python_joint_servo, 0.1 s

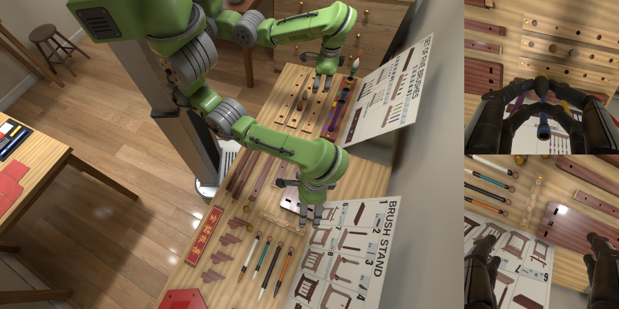R joints 39 -25 96 44 114 154 -15, 383 -446 178, 0 0 -100, 0 100 0, 126, tips 18 -74 147, 18 74 147, -18 74 147, -18 -74 147. L joints -28 -8 89 34 63 -151 -13, 470 -13 186, 0 0 -100, 24 97 0, 13, tips 19 14 145, 18 -15 145, -18 -5 142, -18 5 141. Torso joints 712. Base. Camera 279 -664 866, -16 47 -87, 99 7 -15
right.servo_j([0.688, -0.443, 1.681, 0.773, 1.998, 2.694, -0.261])
right.gripper.move(0.126)
right.move_thumb(0.018, -0.074, 0.147)
right.move_index(0.018, 0.074, 0.147)
right.move_middle(-0.018, 0.074, 0.147)
right.move_ring(-0.018, -0.074, 0.147)
left.servo_j([-0.493, -0.146, 1.550, 0.587, 1.096, -2.632, -0.226])
left.gripper.move(0.013)
left.move_thumb(0.019, 0.014, 0.145)
left.move_index(0.018, -0.015, 0.145)
left.move_middle(-0.018, -0.005, 0.142)
left.move_ring(-0.018, 0.005, 0.141)
torso.move(0.712)
base.move(0.000, 0.000, 0.000)

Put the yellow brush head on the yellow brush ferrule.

right.servo_j([0.688, -0.443, 1.682, 0.772, 1.997, 2.694, -0.261])
left.servo_j([-0.427, 0.071, 1.449, 0.484, 1.119, -2.666, -0.333])
left.gripper.move(0.000)
left.move_thumb(0.019, -0.019, 0.125)
left.move_index(0.018, 0.030, 0.113)
left.move_middle(-0.018, 0.029, 0.116)
left.move_ring(-0.018, -0.028, 0.117)
